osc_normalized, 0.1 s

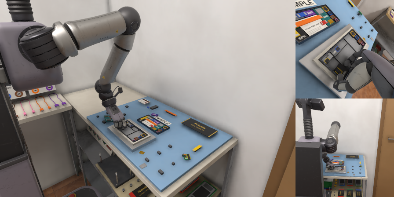R 306 -110 34, 11 24 -96, 2 -97 -24, 16, tips 14 20 91, 14 59 92, 6 37 56, -8 35 49. Base. Camera -28 -756 486, 56 72 -40, 78 -62 -2

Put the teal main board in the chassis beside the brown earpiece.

[0.000, 0.000, 0.020, 0.000, 0.000, 0.000, 0.62, 0.000, 0.000, 0.000, 0.000, 0.000, 0.000, 0.000, 0.000, 0.010, 0.000, 0.002, 0.009, 0.000, 0.000, 0.000]
